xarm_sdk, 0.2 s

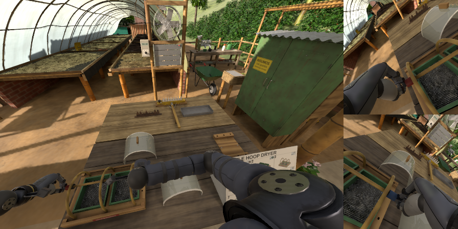R 450 -29 147, 2 5 -100, 95 -31 0, 0, tips 13 40 123, 24 46 124, 6 50 125, -10 41 61, -22 40 55. L 564 324 150, -1 -5 -100, -95 30 0, 0, tips 15 -41 124, 24 -49 125, 7 -50 125, -10 -41 61, -21 -40 55. Base. Head -28 38. Camera 126 -41 776, 69 -37 -62, -48 -88 0
right.set_servo_cartesian([450.3, -29.0, 147.4, 179.8, -3.0, 72.0])
right.set_gripper_position(0)
right.move_thumb(13.1, 40.2, 123.3)
right.move_index(23.6, 46.5, 124.4)
right.move_middle(5.8, 50.3, 124.8)
right.move_ring(-9.5, 40.8, 60.7)
right.move_little(-21.7, 40.2, 55.0)
left.set_servo_cartesian([563.8, 324.3, 149.9, -179.7, -2.7, -107.5])
left.set_gripper_position(0)
left.move_thumb(14.6, -40.9, 123.7)
left.move_index(23.7, -49.2, 124.6)
left.move_middle(6.6, -50.2, 124.8)
left.move_ring(-9.6, -40.8, 60.9)
left.move_little(-21.3, -40.5, 54.8)
base.move(0.0, 0.0, 0.0)
head.move(-28.5, 38.5)

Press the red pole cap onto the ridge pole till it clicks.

right.set_servo_cartesian([448.4, -32.6, 147.9, 179.8, -3.2, 72.2])
right.move_thumb(13.4, 44.1, 122.5)
right.move_index(25.6, 51.4, 125.4)
right.move_middle(5.8, 49.3, 124.4)
right.move_ring(-9.5, 40.9, 60.6)
right.move_little(-21.5, 40.2, 54.8)
left.set_servo_cartesian([564.0, 326.7, 148.7, -179.8, -3.0, -107.7])
left.set_gripper_position(1)
left.move_thumb(15.3, -45.4, 122.8)
left.move_index(23.6, -49.1, 124.8)
left.move_middle(6.4, -48.8, 124.2)
left.move_ring(-9.7, -41.1, 60.8)
left.move_little(-21.1, -40.5, 54.7)
base.move(-0.1, 0.0, 0.0)
